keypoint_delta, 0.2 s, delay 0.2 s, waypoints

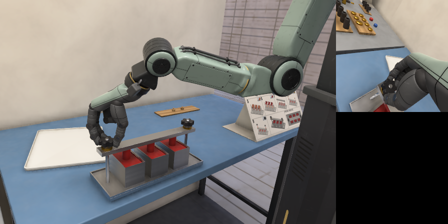R -141 302 607, -1 100 1, -94 -2 35, 24, tips 19 33 148, 30 80 150, 8 74 148, -13 48 74. Base. Camera 448, 2 33 94, 100 -6 0

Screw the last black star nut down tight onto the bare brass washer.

R498499499486500503516501500t504530490i498483495m500492497r500500497 B500500500
